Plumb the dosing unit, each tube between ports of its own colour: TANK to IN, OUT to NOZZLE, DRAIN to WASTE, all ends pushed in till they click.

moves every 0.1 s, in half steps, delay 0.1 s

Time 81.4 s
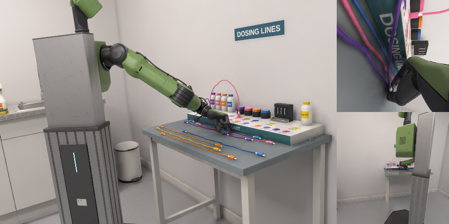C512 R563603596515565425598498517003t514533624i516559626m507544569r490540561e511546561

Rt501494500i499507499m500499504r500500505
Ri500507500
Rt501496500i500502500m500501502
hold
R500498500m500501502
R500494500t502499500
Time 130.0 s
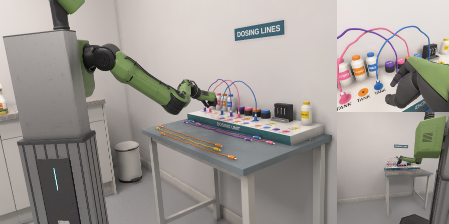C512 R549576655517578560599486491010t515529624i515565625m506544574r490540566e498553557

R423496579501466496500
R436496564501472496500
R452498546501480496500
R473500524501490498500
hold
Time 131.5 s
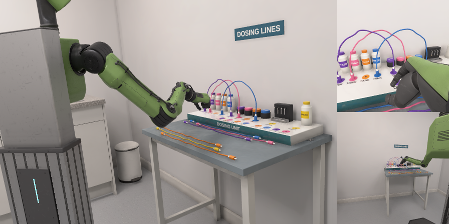C512 R542575625511578562598483504010t515529624i515565625m506544574r490540566e488559526

R499500502 B455501474
B469501482
R498502506 B484500490
hold
hold
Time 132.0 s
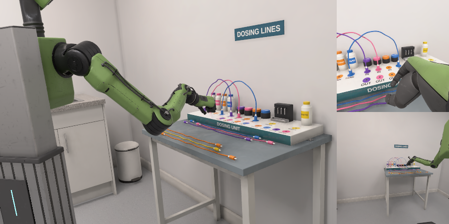C512 R543575603514578561599483498010t515529624i515565625m506544574r490540566e484559506

R502502504
hold
hold
hold
hold
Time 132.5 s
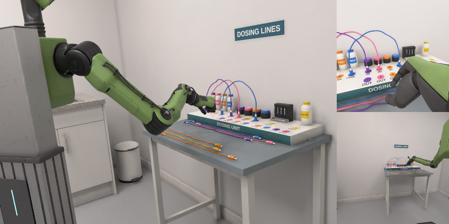C512 R544575603514578561599483498010t515529624i515565625m506544574r490540566e484559507

hold
hold
R483504516499496502500
R464510536499490502500
R439518559498482503500
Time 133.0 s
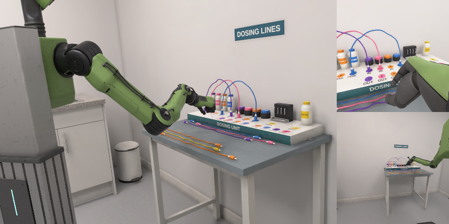C512 R540576607512578561599484501010t515529624i515565625m506544574r490540566e482560509

R424522571497478505500
R414524579497476505500
R412524580497476505500
R410524579497476505500
R409524580496476507500
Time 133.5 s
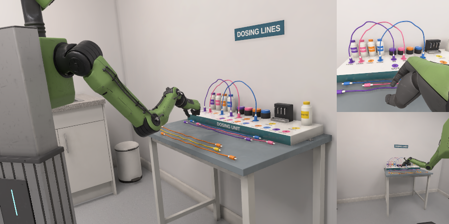C512 R519582626496580560597489522010t515529624i515565625m506544574r490540566e470565524

R407524579496476507500
R407522579499478506500
R408520578499478506500
R409520576497478505500
R412522571495478504500
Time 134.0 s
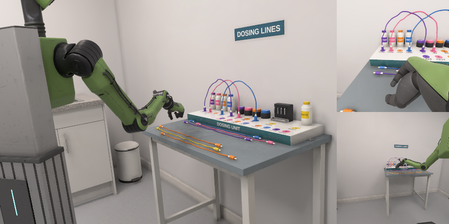C512 R495588645480581555591495541010t515529624i515565625m506544574r490540566e456564540

R420526561498480503500
R446536542499488502500
R474542524501494503500
R492530509
R498512503
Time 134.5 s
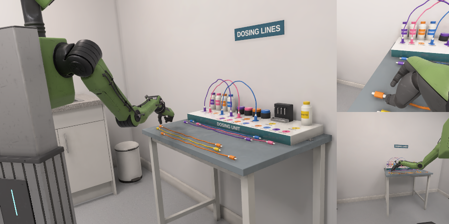C512 R483596655473581552586497550010t515529624i515565625m506544574r490540566e450561548

hold
hold
R489516519499498502500
R480532537501496503500
R479532534501496503500
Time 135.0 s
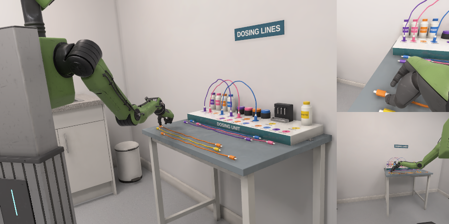C512 R481599659471581551586498552010t515529624i515565625m506544574r490540566e450558551

R490522517
hold
Rt500499500
hold
hold
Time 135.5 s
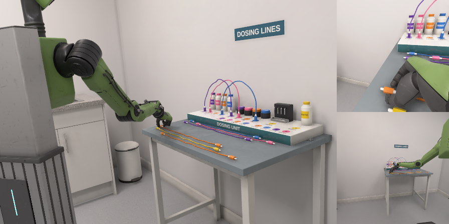C512 R479602661470581551585498552010t516529624i515565625m506544574r490540566e449556553

R500502500
Rt499503500i500496500
Rt499504500i500495500
Ri500495500
Rt499504500i500495500
Rt499504500i501495500
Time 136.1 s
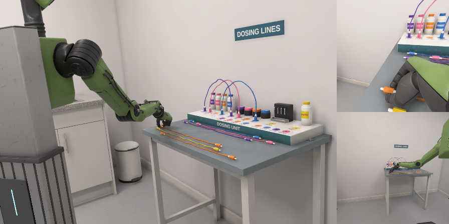C512 R479602661470581551585498552005t516532624i515560626m506544574r490540566e449556553

Rt499504500
Ri501495499
Rt500510497i502490496m500500497r500500498
Rt501516494i503484493r500500497
Rt501517493i503484493m500500497
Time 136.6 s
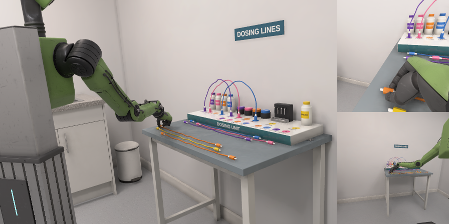C512 R479602661470581551585498552002t516533625i516557626m506544573r490540565e449556553

Rt501518494i502483494m500500497r500500497
Rt500515495i501486495m500500497r500500497
Rt501513496i501487496m500500497
Rt501515495i502485494m500500497r500500497
Rt502517495i503484494m500500497
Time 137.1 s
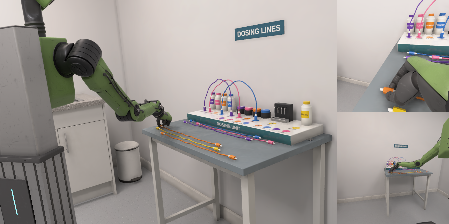C512 R479602661470581551585498552002t516534624i516557626m506544569r490540560e449556553

R500498500t501513496i502487495m500500497r500501497
R500478500t501511497i502490497m500500497
R502450501504498498500t501509497i501491497m500500497r500501498
R508422498517494484500t501508498i501492498m500501498r500501499
R513408494529490471500r500502499
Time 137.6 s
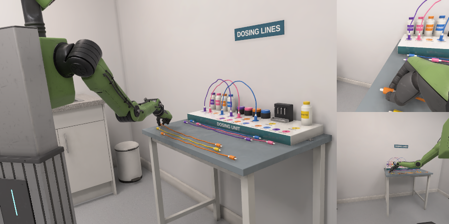C512 R480596661471580552585496553002t516533624i516558626m506544564r490541557e449558551

R515398491536488464500t501509498i501491497
R512394488537490462500t501511497i502489496
R509396485536492461500t501513496i502487495m500500499
R506396483537492459500t501515495i502486495
R504394482537494459500t502517494i503485494
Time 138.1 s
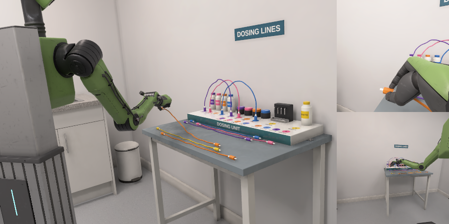C512 R484569659490567574572453552003t516533625i516557626m506545563r490543556e449566541

R503396480537496459500t502519493i503484493
R501396479537498459500i503483493
R499396478537498459500t502518494
R496394476537500459500t501515495i502485494
R494394475536502461500t502516495i503484494
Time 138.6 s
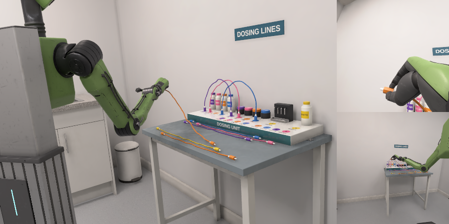C512 R485541654508540591546417532002t516534624i516557625m506545563r490543556e450568536

R494392475536504461500t502517494i503483494
R495392474537506462500t501515495i502485495
R493396473537506462500t500510497i501491497
R492404474535508465500t500508498i501492498
R494422480528508473500i501492497m500500501
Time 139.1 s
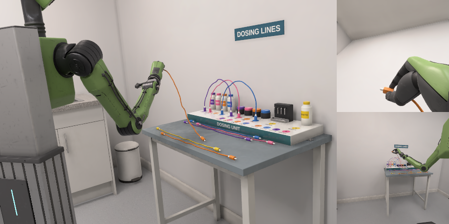C512 R484512647520505598515401502002t516534624i516557626m506545562r490543556e453566538

R498444485521506480500
R498470492
hold
R500498500500500500500
hold
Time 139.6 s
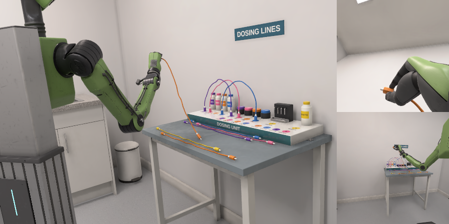C512 R483502644523490597503401489003t516533625i516557626m506545563r490543556e454565539

hold
B501500495
B502500486
B503500474
B504500463
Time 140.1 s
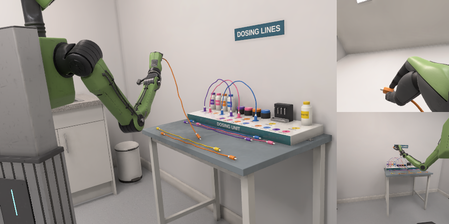C512 R487502643526490596503401489003t516533625i516557626m506545563r490543556e456565537

R502500497 B506500453
R502500496 B507500443
B508500435
R503502499 B508499428
B509499423
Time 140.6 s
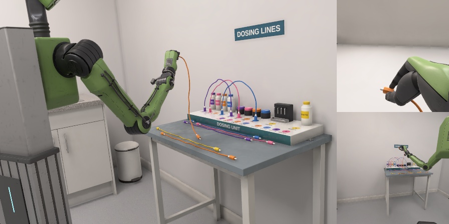C512 R515502622544490589500401489003t516533625i516557626m506545563r490543556e465565524

R501500498 B510499419
B511499417
B510499416
R500500500 B510499417
B509499419
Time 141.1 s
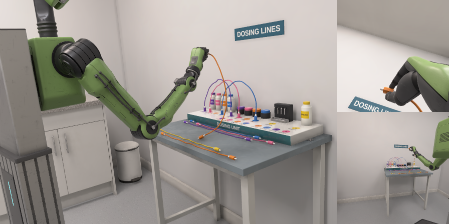C512 R549502583568490573497401489003t516533625i516557626m506545563r490543556e473565503

B509499424
B508499430
B508499437
B507499444
R498498502 B506500454
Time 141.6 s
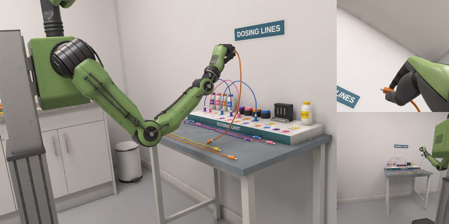C512 R568502541584490553495401490003t516533625i516557626m506545563r490543556e474565484

B504500464
R499498504 B503500475
R499500504 B501500485
R499500504t501510497i501493498 B503500498
B512500511
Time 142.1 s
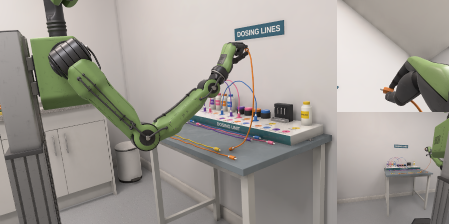C512 R573502524589490545494401491003t516533625i516557626m506545563r490543556e474565479

B527500524
R506504506 B541501538
Rt500509497 B553502549
R506504509 B560503556
B565503558
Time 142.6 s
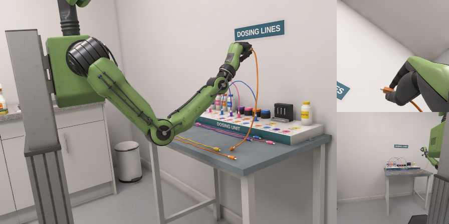C512 R586502551584490554495401490003t517534624i516558626m506545563r490543556e496565499

R499500504 B565504559
B562504556
B555503550
B546502539
B534502529
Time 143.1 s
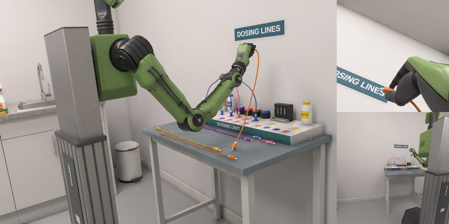C512 R602503603572490569497401489003t517534624i516558626m506545563r490543556e521565532

R496496492 B520501518
B506501509
R496494490 B500501513
R496496494 B499501530
R498500502 B500501549
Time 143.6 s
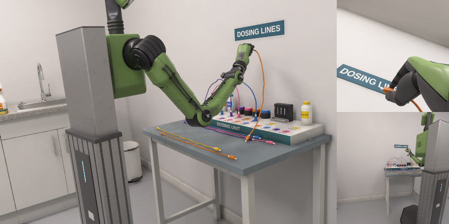C512 R601501617567490574497401489003t517534624i516558626m506545563r490543556e525565540

B500501563
R499500508 B500501570
R496496501 B500501570
B500501565
B500501555
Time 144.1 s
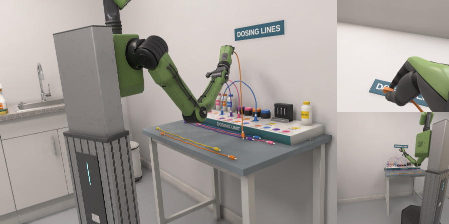C512 R578502652549490587500401489003t517534624i516558626m506545563r490543556e521565561

B500501540
R503500497 B500501522
hold
R505500493
hold
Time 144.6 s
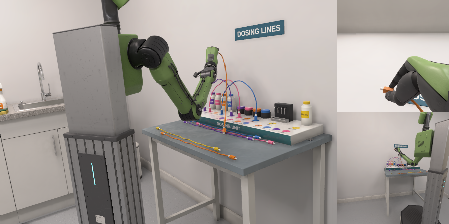C512 R565502666540490591501401489003t517534624i516558626m506545563r490543556e519565567

hold
hold
hold
B500500500
R499506497
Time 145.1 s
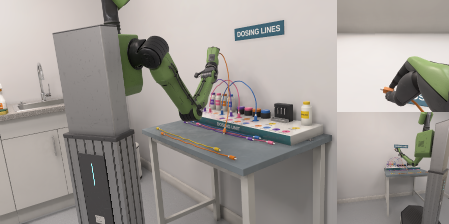C512 R566502665540490591501401489003t517534624i516558626m506545563r490543556e519565566

R494526487496502499500
R490550472491504496500
R484578455485504494500
R477598439481504493500
R469608432478504491500
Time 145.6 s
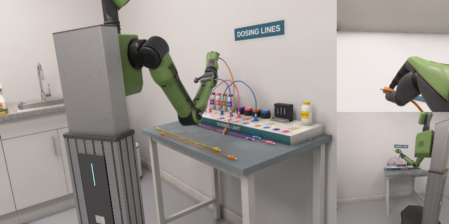C512 R563514658542496591498400496003t517534624i516558626m506545563r490543556e516572553

R464604428476506490500
R460602428472508489500t500510497i502489496
R463598436468510489500t500509498i502490497
R475588460461516491500t499508498i501491497
R494572493454524490500t499509497i501491497
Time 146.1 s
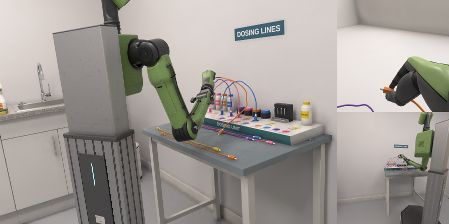C512 R555541641549514586490403522003t516533624i516558626m506545563r490543556e507579529

R514546540450528491500t500511496i501489496
R526522581448526490500t501510497i502491497
R518496612449518488500
R503486622447508488500t502511497i502490497
R486490606446500483500t502513496i502488496m500500499
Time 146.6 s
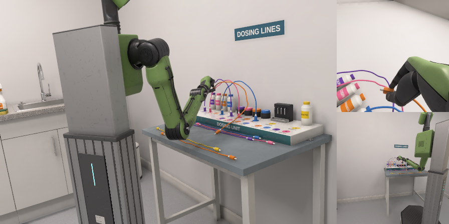C512 R559550657567542562490423563003t516533624i517557626m506545563r490543556e501576555

R478512582446492479500t502515495i502486495
R481548553448490475500t501516495i502484494
R493578534448488475500t501518494i502483493
R506598524448488479500t501515495i502485494
R516598524448488484500t501513496i502487496
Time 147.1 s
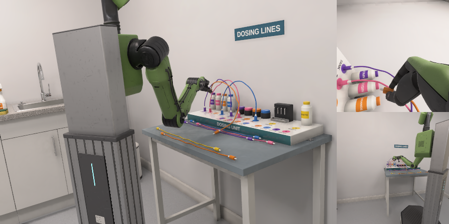C512 R556561672573553544473463589002t516534624i516557626m506545562r490543556e499570570

R523592524451488487500t502515495i503486495
R523580524459488490500t502517494i503484494
R520568519474494494500i503483493
R516552513
R509530506
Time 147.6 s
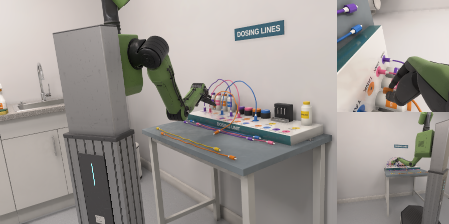C512 R562582677575559531464497593002t516534624i518557626m506545562r490543556e505565576

R503510503500500500500t501513496i500488496
Rt501508498i499493498
Rm500500501
Rt502508498i501492497
hold
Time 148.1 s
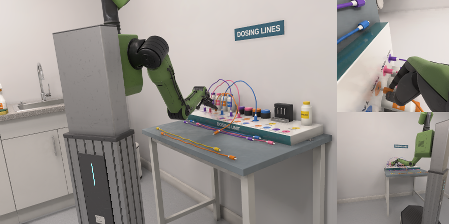C512 R563585678575559531464498593003t516534624i516558626m506545563r490543556e506564576

hold
hold
hold
hold
R498502499501498496500
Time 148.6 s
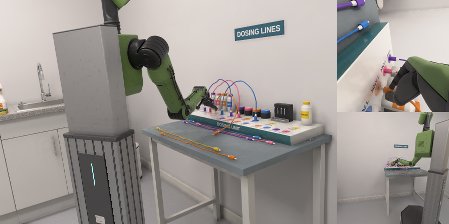C512 R563585678575559531464497593003t517533625i516557626m507545563r490543556e506564576

R496506499501496492500
R496508499t499509498
R497508501
R500510500
R500510500
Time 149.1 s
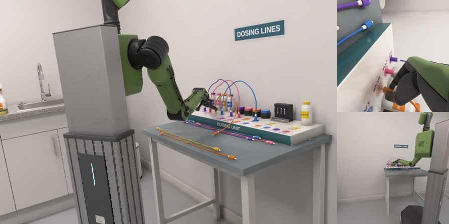C512 R562586678576556532462498593003t516533625i516557626m507545563r490543556e505565575

hold
R500506500500500500500t501510497
Rt502512496i502490497
Rt502513495i502488496
Rt502515495i502485495
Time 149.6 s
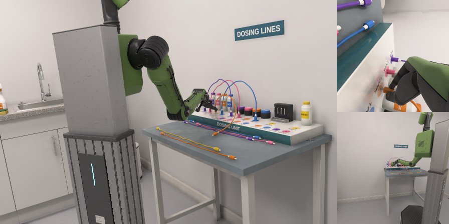C512 R562587678577555533462498593002t516534625i516558626m507545563r490543556e505565575

R500500500t502516494i503483494m500500499
R500496500t502517494i503483493
R500492500t502516495i503485494
R500490500t501509497i501491497
R500492500t501507498i501494498
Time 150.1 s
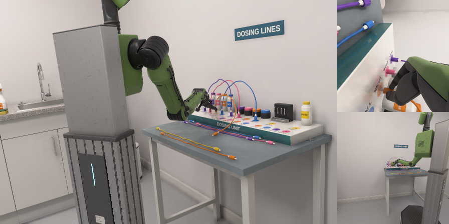C512 R562586678577556532462498593000t517535624i516556625m507545562r490543556e505565575

Rm500500501
hold
Rt500507498
hold
R500494500
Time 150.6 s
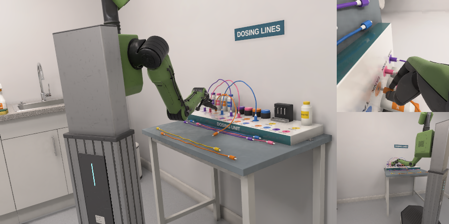C512 R562585678577556532462498593001t517535624i516557626m507545563r490543556e505565576

R500488500
R500484500
R498486499
R498490499
hold
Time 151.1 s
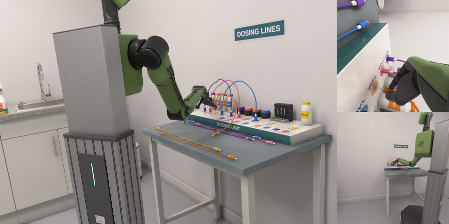C512 R562582678576556533462498592001t517535624i516557626m507545563r490543556e505565576

hold
hold
R494476498504502501500
R488448493507502505500
R478416485511504511500
R474400474514506514500
